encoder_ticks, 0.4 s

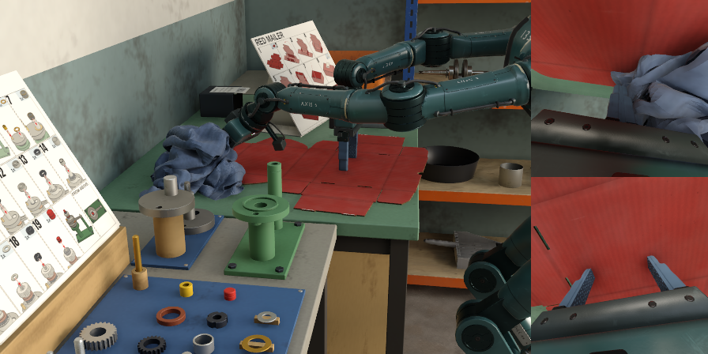R joints 87 -16 -94 48 -90 85 -118, 495 133 15, 1 0 -100, -2 100 0, 88. L joints 78 24 -74 39 73 -44 3, 772 254 44, 68 -15 -72, 20 98 -1, 0. Torso joints 285. Base. Camera 133 1597 523, 34 -87 -34, -93 -36 -3
3041,1870,975,2592,1026,3019,707,88,2936,2324,1207,2497,2878,1542,2088,0,285,0,0,2048

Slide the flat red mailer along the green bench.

3035,1896,970,2638,1023,3013,724,88,2936,2321,1211,2485,2885,1543,2073,0,285,0,0,2048
